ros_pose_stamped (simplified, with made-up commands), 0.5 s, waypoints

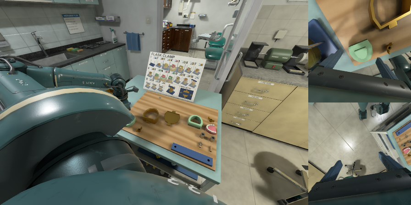R 384 -244 325, 0 0 -100, 0 100 0, 110. L 228 491 68, 1 0 -100, -21 -98 0, 103. Base. Head 50 40. Camera 83 65 516, 49 59 -65, 77 -64 0
right_pose: {position: {x: 0.3837, y: -0.2438, z: 0.3255}, orientation: {x: 0.000, y: -1.000, z: 0.000, w: 0.000}}
right_gripper: {position: 0.1100}
left_pose: {position: {x: 0.2280, y: 0.4907, z: 0.0676}, orientation: {x: 0.994, y: -0.107, z: 0.003, w: 0.000}}
left_gripper: {position: 0.1030}
base: {forward: 0.0000, left: 0.0000, turn_left: 0.000}
head: {pan: 0.880, tilt: 0.706}

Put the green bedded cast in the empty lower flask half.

right_pose: {position: {x: 0.3837, y: -0.2438, z: 0.3256}, orientation: {x: 0.000, y: -1.000, z: 0.000, w: 0.000}}
left_pose: {position: {x: 0.2276, y: 0.4869, z: 0.0419}, orientation: {x: 0.995, y: -0.104, z: 0.002, w: 0.000}}
left_gripper: {position: 0.0545}
base: {forward: 0.0001, left: -0.0001, turn_left: 0.000}
